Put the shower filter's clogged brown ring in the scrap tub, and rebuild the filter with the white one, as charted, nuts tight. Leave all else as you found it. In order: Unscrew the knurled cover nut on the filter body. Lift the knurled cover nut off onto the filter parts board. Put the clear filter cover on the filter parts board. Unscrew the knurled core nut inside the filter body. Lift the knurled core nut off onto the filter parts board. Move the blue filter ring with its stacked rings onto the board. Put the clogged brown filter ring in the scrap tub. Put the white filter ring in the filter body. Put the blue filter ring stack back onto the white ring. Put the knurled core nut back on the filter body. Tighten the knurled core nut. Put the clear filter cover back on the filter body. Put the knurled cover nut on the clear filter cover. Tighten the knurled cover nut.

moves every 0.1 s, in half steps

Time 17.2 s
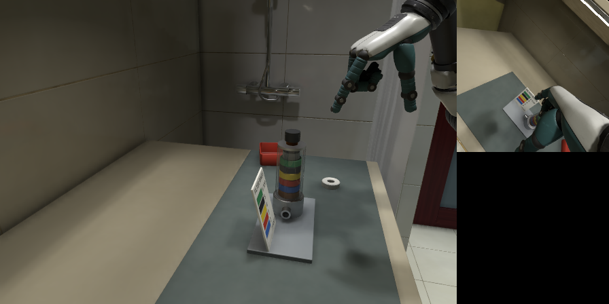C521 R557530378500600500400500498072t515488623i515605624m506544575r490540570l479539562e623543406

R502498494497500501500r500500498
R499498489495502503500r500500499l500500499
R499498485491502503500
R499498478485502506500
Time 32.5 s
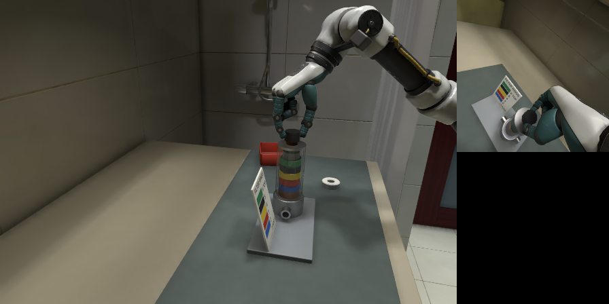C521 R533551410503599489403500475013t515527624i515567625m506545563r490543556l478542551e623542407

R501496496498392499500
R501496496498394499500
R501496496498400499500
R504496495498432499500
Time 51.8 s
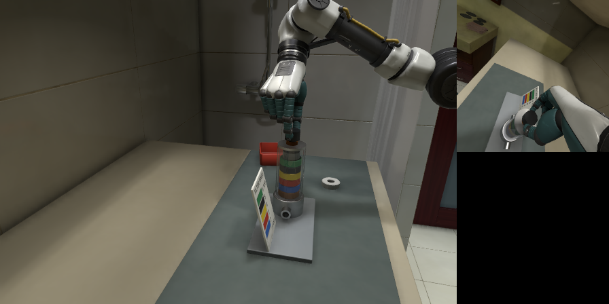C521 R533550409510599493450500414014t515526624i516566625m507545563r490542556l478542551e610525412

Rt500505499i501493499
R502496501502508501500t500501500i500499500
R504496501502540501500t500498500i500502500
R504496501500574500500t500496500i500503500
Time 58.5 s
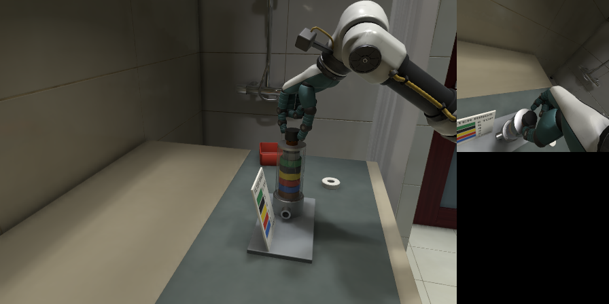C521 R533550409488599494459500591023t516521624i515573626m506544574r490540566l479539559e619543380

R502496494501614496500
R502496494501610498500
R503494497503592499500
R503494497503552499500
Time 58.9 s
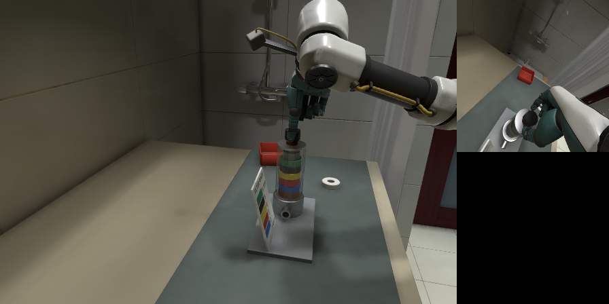C521 R533550409489599504528500596023t516521624i515573626m506544574r490540566l479539560e608529375

R503494497500516500500
hold
R503496497500500500500
hold
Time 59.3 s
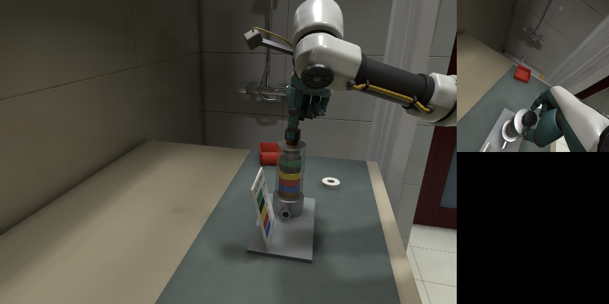C521 R533550409489599504531500595023t516521624i515573626m506544574r490540566l479539560e606527375

hold
Rt500505500i500494500
hold
Ri500494500
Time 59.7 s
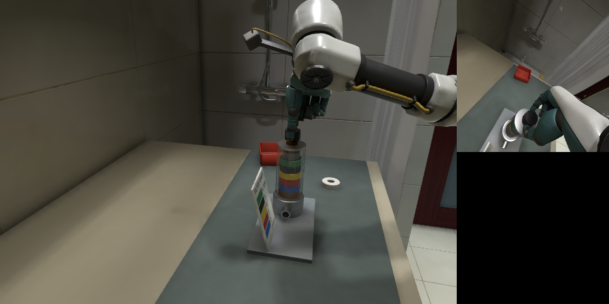C521 R533550409489599504531500595017t516525624i515569626m506544574r490540566l479539560e606527375

Rt499504500i500493500
Rt499504500i500493500
R503496499500492500500t500503499i500495498
R503496499499454502500t500507498i501492497m500500498r500500498l500500498
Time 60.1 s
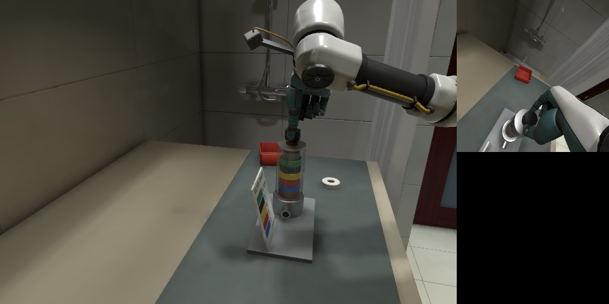C521 R533550409489599503525500597015t515525625i515567626m506544574r490540566l479539560e607528375

R503498499499414502500t501512497i502488496m500500497r500500497
R503496499500394500500t501511497l501500497
R502496501500388500500m500500497r500500497
R502496501500386500500m500500497r500500497l501501497
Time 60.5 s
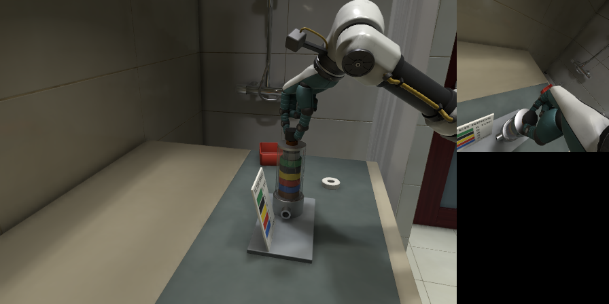C521 R533550409490599493450501587014t516527624i515566625m507544571r490540563l479539556e617541378

R502494501502388501500m500500497r500500497
R500494500502388501500t500511498m500500497r500500497l500500498
R500494500500388500500m500500497r500500497l500500498
R501494498498390499500
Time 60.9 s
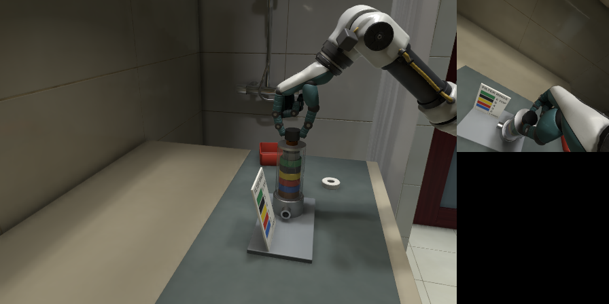C521 R533550409498599489403500524014t516526624i515566625m507544567r491540559l479540554e623546395

R501496498498390499500m500500497r500501497l500501498
R501496498498388499500
R501496498498390499500m500500497l500501498
R500494500498390499500m500501498r499501499
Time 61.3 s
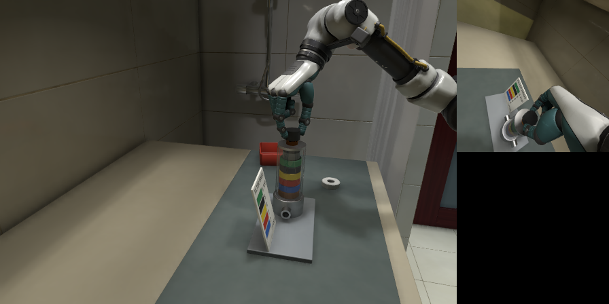C521 R533550409507599491416501446014t516526624i515566625m507544564r491541557l479541551e620537411

R500494500498396499500
R503494499498420499500
R503494499498456499500t499511497r500502499l500501500
hold
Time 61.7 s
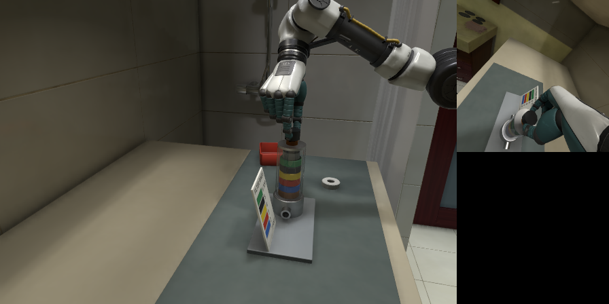C521 R532550409510599494450500414014t516526624i515566625m507545563r490542556l478542551e610525412

hold
Rt499509498i501491498
R502494501500508500500t500503499i500496499
R502496501500540500500t500499500i500501500r500499500
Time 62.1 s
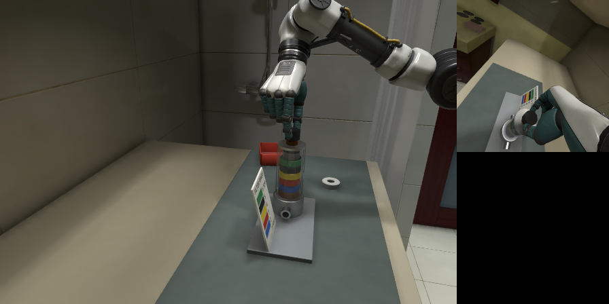C521 R532550409510599493445500416015t516526624i515566626m507545563r490543556l478542551e610525412

R504496501503574499500t500497500i500503500
R506496500501596498500t500495500i500505500
R505496497500606500500t500495500i500506500m500499504r500498503l500498503
R504498495500612500500t499497500m500498507r500499506l500499503
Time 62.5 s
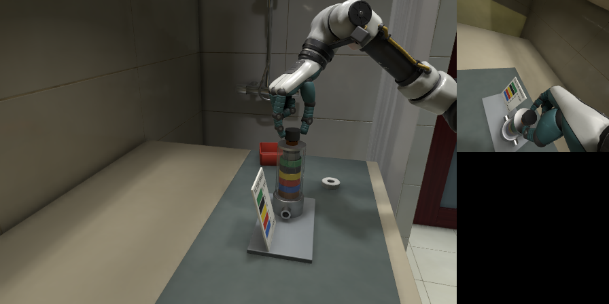C521 R533550410504599489404500472022t516521624i515572626m507544565r490541557l478541552e621538411

R504498495500612500500i500502500m500498508r500499505l500499504
R504498495502610501500m500500506l501498504
R503498497502608501500m500500504r500500502
R505498497501610498500m500501503r500500502l501499504
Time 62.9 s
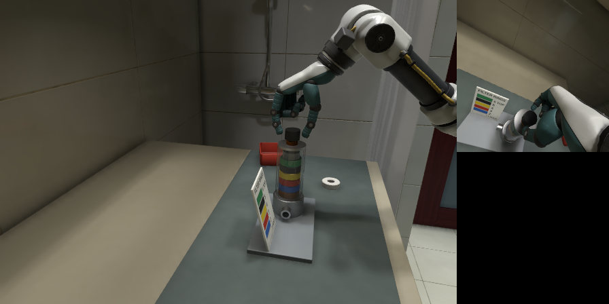C521 R533550409493599489413500550023t515521624i515573626m507543573r490541562l479539557e623546393

R505498497501612498500r500500502l500500502
R504498495501612498500r500500502l500500502
R503498492501614496500r500500502
R503496492501612496500r500500502
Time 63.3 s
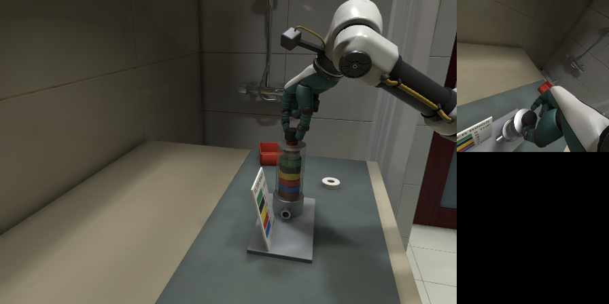C521 R533550409488599496478501597023t515521624i515573626m507544574r490540565l479539559e617540378

R500496494503610499500
R501496496503594499500
R503496497503552499500
hold
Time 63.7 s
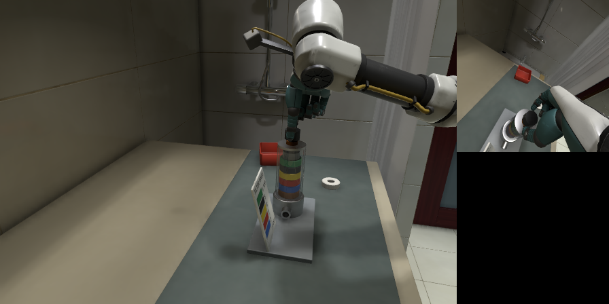C521 R533550409489599504531499595023t515521624i515573626m507544574r490540566l479539559e607527375

R505496497
hold
hold
Rt500503500i500496500
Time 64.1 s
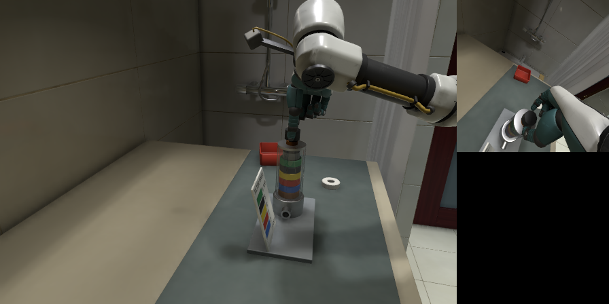C521 R533550409489599504531499595023t515521624i515573626m507544574r490540566l479539559e607527375

Rt500505500i500494500
hold
Rt500504500i500494500
Rt500499500i500494500
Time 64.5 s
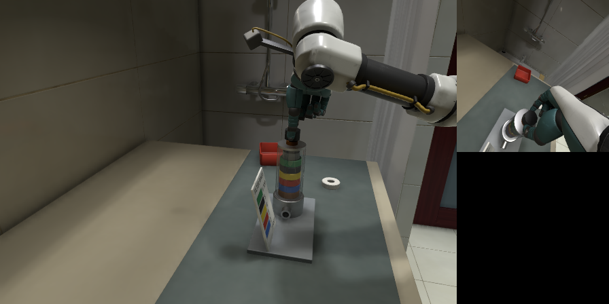C521 R533550409489599504530500595016t515525625i515568626m507544574r490540566l479539559e606527375

R503496499500492500500t500501500i500498500
R503498499498454499500t500506499i500494498m500500499
R503498499498414499500t500511498i501491497m500500497r500500497l501501498
R503496499499394502500t501511497i502488496
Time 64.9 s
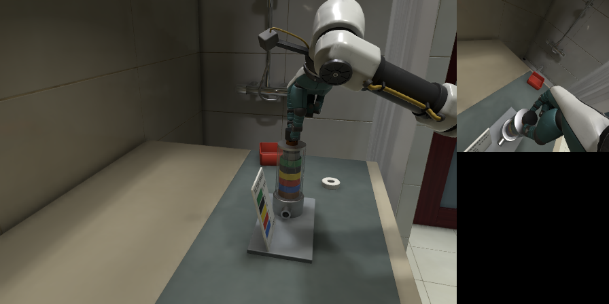C521 R533550409489599498489501599014t516526624i515566625m507544572r490541564l479539558e612534375

R502496501499390502500m500500497l501501497
R502496501502390501500t500510498i502487497m500500497r500500497l500500498
R500494500502390501500m500500497l500500498
R501494498500388500500m500500497r500500497l500500498
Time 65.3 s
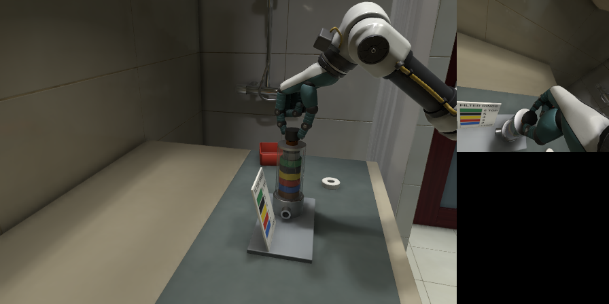C521 R533550409493599491421500561014t516526624i515566625m507544569r490541561l479540555e621545385

R501496498500390500500
R501496498500390500500t499511497i502488497m500500497r500500497l500501498
R501494498498388499500
R501494498498390499500
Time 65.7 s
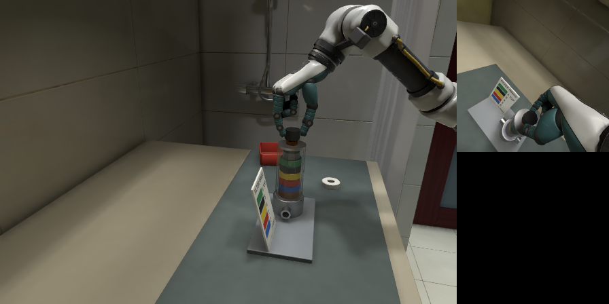C521 R533550409502599489401500485014t516526624i515566626m507544566r490540558l479541553e623543405

R501494498498390499500m500500497r500501498l500501498
R501492498498390499500
R501490498498392499500
R501490498498406499500m500501499r499501499
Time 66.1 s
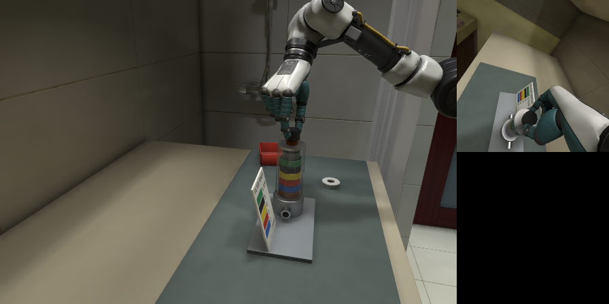C521 R532550409509599493441500419014t516526624i515566626m507544563r491541557l478541552e614530413

R503490499498422499500
R503488499500432500500
R503488499500454500500
R503488499501480498500
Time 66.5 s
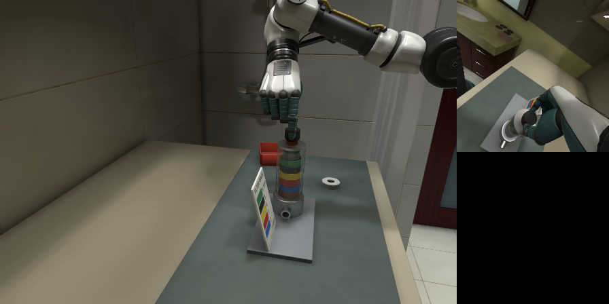C521 R532550409511599497478499403014t516526624i516566626m507545563r490542556l478542551e603515409

hold
hold
R505496497500500500500
hold
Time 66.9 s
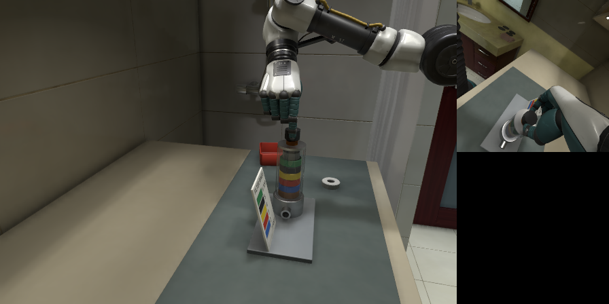C521 R533550409511599497479499402014t516526624i515566626m507545563r490542556l478542551e602514409

hold
hold
Ri501489497r500501500
R503492499t500505499i501495499
R502488501502506501500t500499500i500501500r500499500
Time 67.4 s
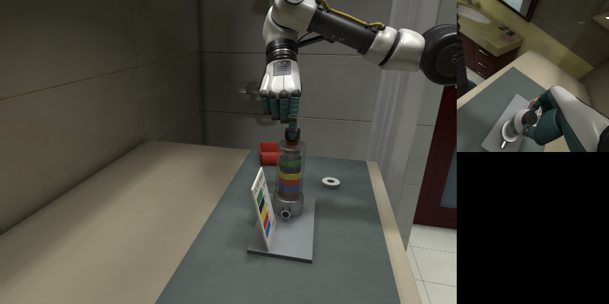C521 R532550409512599497478499402015t515526624i515566626m507545563r490543556l478542551e602513409

R502490501502530501500t500497500i500502500r500499500
R502492501502554501500t500496500i500504500
R506494500500566500500t500494500i500506500m500499503r500499502l500499501
R507498498500582500500t500497500i500506499m500498507r500499504l501497503
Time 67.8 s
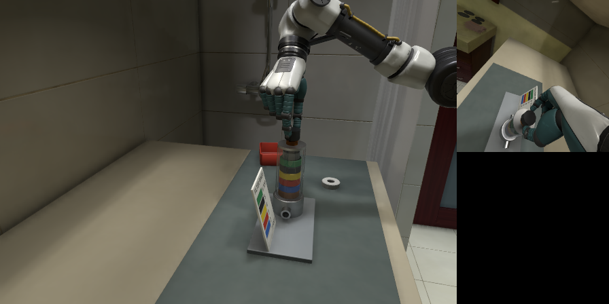C521 R532549410510599493442500418022t515521624i515572626m507545564r490541557l478541552e610524412

R505500497500600500500i500503499m499498508l501498505
R505498497500608500500m499499507r500500506l500500504
R504496495500610500500i500499500m499500505r500500505l500500503
R503498497500610500500r500500504
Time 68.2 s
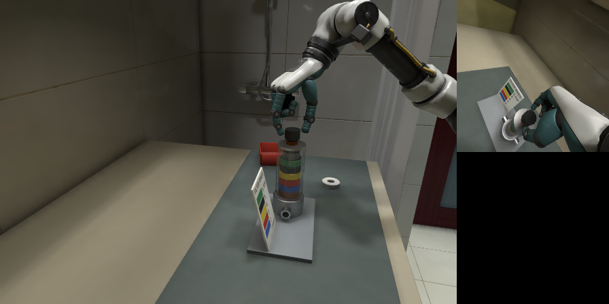C521 R533549409502599488401500483023t515520624i515574625m506543573r490540564l478540557e622540410

R503498497500610500500m500501502l500500502
R503498497500610500500r500500502
R503500497501610498500l501500502
R506500496501612498500l501500501
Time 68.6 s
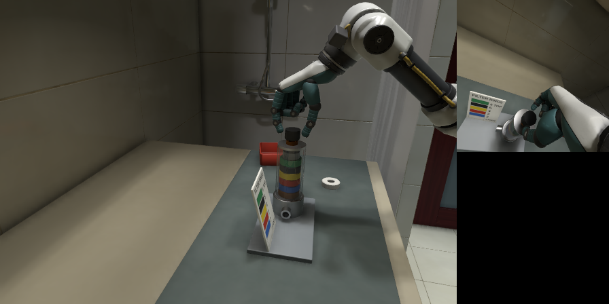C521 R533549410493599489420501560023t515520624i515574625m506544574r490540566l479539559e623546390

R504498495503612499500
R502498494503610497500l500500501
R502498494501610496500
R502498494501612498500
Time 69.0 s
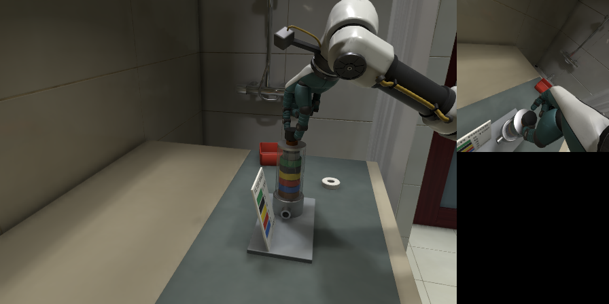C521 R533550409488599498488501599023t515520624i515574625m506544574r490540566l479539560e615538377

R502496494501610498500
R503494497503574499500
R503494497502530501500
R505496497500506500500
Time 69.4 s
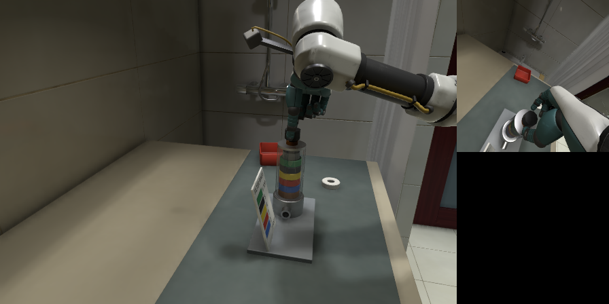C521 R533550409489599504531500595023t515520624i515574625m506544574r490540566l479539560e606527375

hold
Rt500503500i500497500
Rt500505500i500496500
Ri500496500
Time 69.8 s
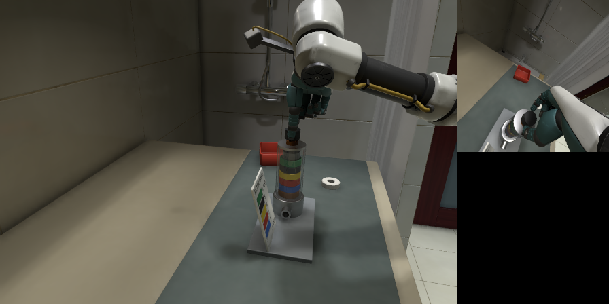C521 R533550409489599504531500595019t515523624i516571625m506544574r490540566l479539560e606527375

R501498498t500504500i500496500
Rt500499500i500496500
Ri500496500
R503496499500496500500i500495500
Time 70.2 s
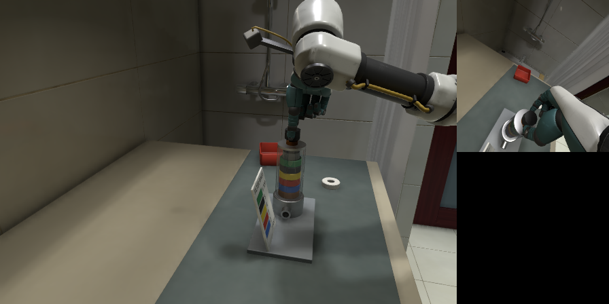C521 R533550409489599504531500595017t515523624i516567626m506544574r490540566l479539560e606527375

R503496499500462500500
R503496499499422502500t500503499i500498499
R503496499499396502500t500507499i500494498m500500499r500500498l500500498
R503496499500388500500t501511498i501490497m500500497r500500497l501500497
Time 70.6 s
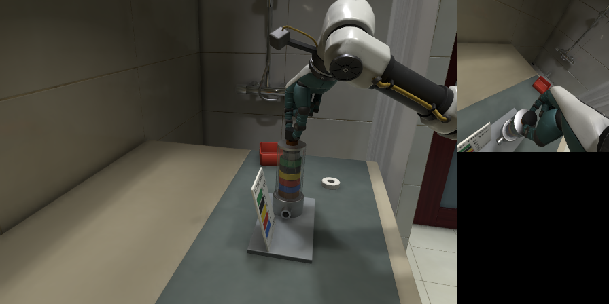C521 R533550409489599496474501596015t515525624i515566625m506544574r490540565l478539559e614537376

R502496501502388501500t500511498i501489497
R500496500502386501500i502488497m500500497r500500497l501501497
R500494500500386500500m500500497r500500497
R501494498500390500500m500500497l500500498
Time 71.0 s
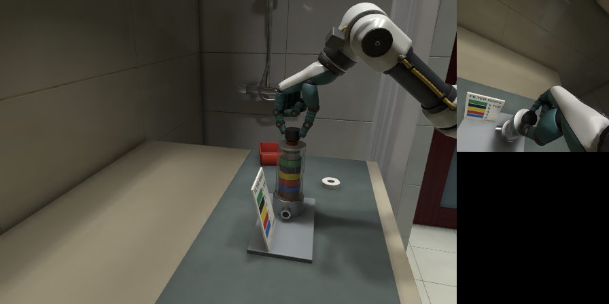C521 R533550409495599490411500546014t515526624i516565625m506544570r490540562l479540556e622545389

R501494498500392500500m500500497r500500497l500500498
R501494498498390499500
R501492498498390499500m500500497r500501497l500501498
R503492499498388499500
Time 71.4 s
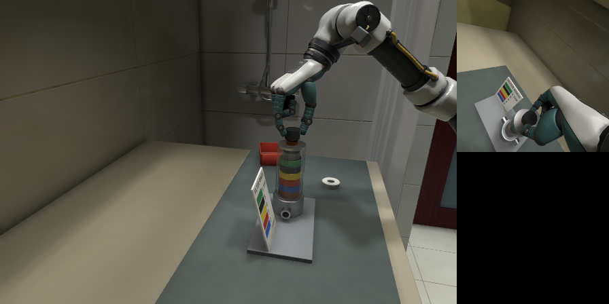C521 R532550409504599490405500469014t515526624i516565625m506544566r490540559l479541553e622541408

R503490499498390499500m500500497r500501498l500501498
R503490499498394499500
R503488499498410499500m500501498r500501498l500501498
R503488497498448499500
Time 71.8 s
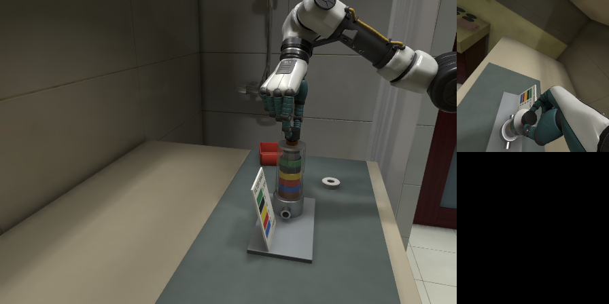C521 R532550409510599494447500415014t515526624i515566625m506545564r490541557l478542551e611527413

hold
Rm500500499r499502499
hold
R503496497500500500500
R503496497
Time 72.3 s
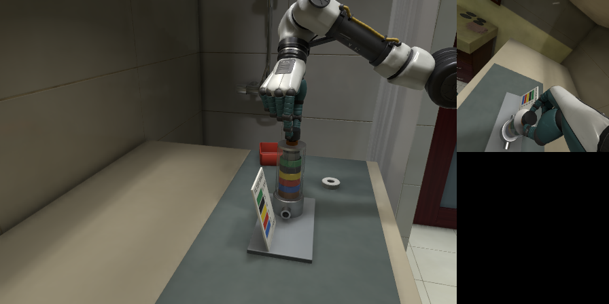C521 R532550409510599494450500414014t515526624i515566625m506545563r490543556l478542551e610525412

hold
hold
R503496497
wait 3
R503492499t501509498i501491497
R504488501502508501500t500504499i500496499
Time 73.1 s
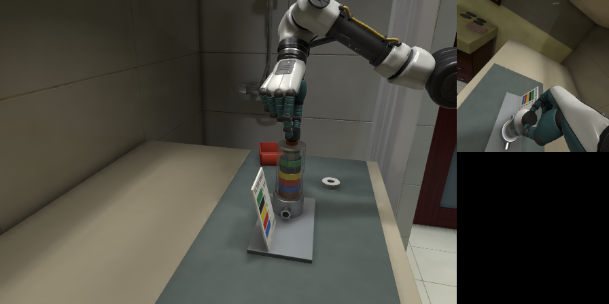C521 R532550409510599494450500413014t515526624i515565625m506545563r490543556l478542551e610524412

R504490501502542501500t500499500i500501500
R504492501502578501500t500497500i500502500
R506492500500600500500t500495500i500504500
R506494500500608500500t500495500i500505500m500499504r500498504l500499503
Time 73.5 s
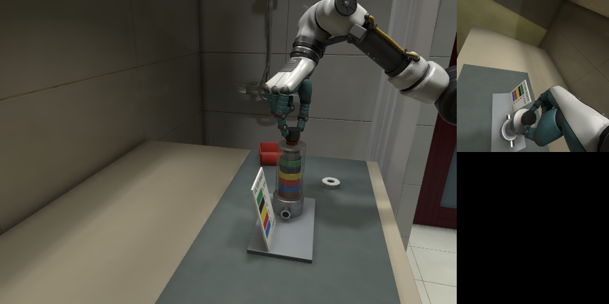C521 R533549410507599491415501447019t515523624i515570626m506545563r490543556l478542551e619535413

R503498497500610500500t500497500i500504499m500499506
R503500497500612500500r500498507l501498506
R504500495500608500500i500501500m500500506r500500504l500499503
R504500495500608500500m500500506r500500504l500500503
